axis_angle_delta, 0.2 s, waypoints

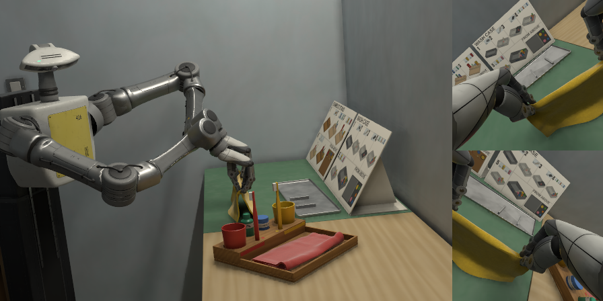R 697 113 891, 1 1 -100, 93 37 1, 0, tips 16 37 135, 25 51 135, 10 56 137, -11 51 131. L 624 293 892, 1 0 -100, -93 -37 -1, 0, tips 16 -38 135, 26 -53 135, 7 -54 135, -11 -51 132. Base. Camera 1405 -1666 1416, -38 90 -20, 92 37 -10

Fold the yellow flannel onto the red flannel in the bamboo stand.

right position: 0.0 0.0 5.4; rotation: -0.83 0.38 -0.41 0.1; thumb: 0.4 3.5 -1.5; index: -0.5 -1.6 -0.8; middle: -0.4 -1.3 -0.7
left position: 0.0 0.0 5.4; rotation: 0.41 0.90 -0.14 0.2; thumb: 0.4 -3.5 -1.5; index: -0.7 1.8 -0.9; middle: -0.1 1.0 -0.5; ring: 0.0 0.0 0.0
base: 0.0 0.0 0.0
